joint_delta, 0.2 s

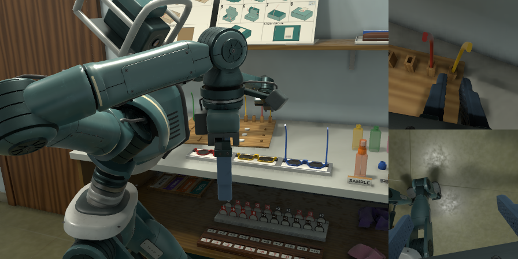R joints 36 117 -9 125 -54 100 -152, 252 -386 1087, 0 0 -100, -2 -100 0, 110. L joints 101 71 -124 63 -129 60 90, 476 743 887, 16 73 -66, 98 -22 0, 18. Torso joints 333. Base. Camera 243 -984 1365, -6 95 -31, 100 5 -5

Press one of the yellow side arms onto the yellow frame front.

R498500502500500500501500 L474481502449522467485500 B500500500
